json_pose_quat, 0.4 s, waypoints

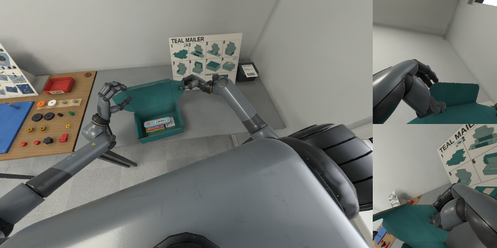R 559 -154 971, 5 98 -21, 99 -7 -8, 0, tips 17 40 123, 24 54 124, 6 52 125, -13 49 120. L 533 101 1046, 45 -89 -9, -17 2 -99, 46, tips 17 -16 123, 26 -79 124, 6 -77 124, -15 -77 121. Base. Head -20 63. Camera 110 -22 1458, 43 -16 -89, -34 -94 0
{"right": {"position": [0.559, -0.154, 0.971], "rotation": [0.450, -0.587, -0.512, -0.436], "gripper": 0.000, "thumb": [0.017, 0.040, 0.123], "index": [0.024, 0.054, 0.124], "middle": [0.006, 0.052, 0.125], "ring": [-0.013, 0.049, 0.120]}, "left": {"position": [0.533, 0.101, 1.046], "rotation": [0.112, -0.223, 0.704, -0.665], "gripper": 0.046, "thumb": [0.017, -0.016, 0.123], "index": [0.026, -0.079, 0.124], "middle": [0.006, -0.077, 0.124], "ring": [-0.015, -0.077, 0.121]}, "base": [0.000, 0.000, 0.000], "head": [-0.349, 1.099]}

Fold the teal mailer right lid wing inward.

{"right": {"position": [0.559, -0.153, 0.971], "rotation": [0.451, -0.587, -0.512, -0.436], "thumb": [0.023, 0.074, 0.106], "index": [0.023, 0.037, 0.116], "middle": [0.006, 0.040, 0.118], "ring": [-0.012, 0.043, 0.117]}, "left": {"position": [0.532, 0.154, 1.051], "rotation": [0.101, -0.230, 0.702, -0.666], "index": [0.026, -0.078, 0.125], "middle": [0.006, -0.078, 0.124], "ring": [-0.016, -0.078, 0.121]}}
